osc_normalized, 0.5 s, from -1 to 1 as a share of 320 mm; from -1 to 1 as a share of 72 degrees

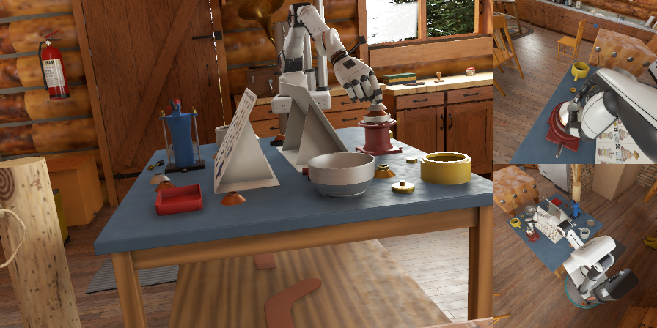R 828 331 899, -8 39 -92, 97 24 1, 12, tips 24 43 155, 25 88 157, 9 64 89, -14 61 79, -31 60 72. Base. Camera 2378 155 1097, -95 -19 -23, -16 98 -11

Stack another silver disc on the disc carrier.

[-0.001, 0.000, -0.038, 0.000, 0.000, 0.000, 1.00, -0.005, -0.003, -0.002, 0.000, 0.000, 0.000, 0.000, 0.000, 0.000, 0.000, 0.000, 0.000, 0.000, 0.000, 0.000, 0.000, 0.000, 0.000]
